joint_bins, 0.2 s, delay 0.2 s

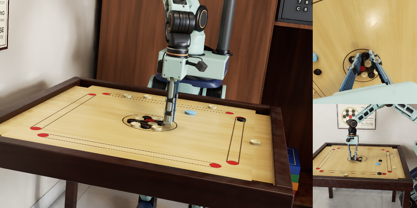R joints 17 53 35 81 -34 56 -63, 611 52 39, 0 0 -100, 100 1 0, 29. Torso joints 204. Base. Camera 1981 273 428, -95 -18 -25, -22 97 11

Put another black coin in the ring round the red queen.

128 131 127 128 128 125 127 44 128 128 128 128
